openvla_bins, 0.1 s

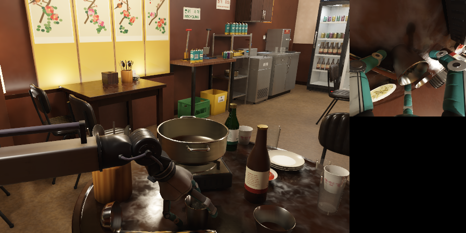R 58 250 722, 52 73 43, 79 -61 9, 100, tips 0 -58 147, 50 29 147, -50 29 147. Camera 513, 0 -95 -31

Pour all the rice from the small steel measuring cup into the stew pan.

128 128 128 128 128 128 180 128 128 128 128 128 128 128 128 128
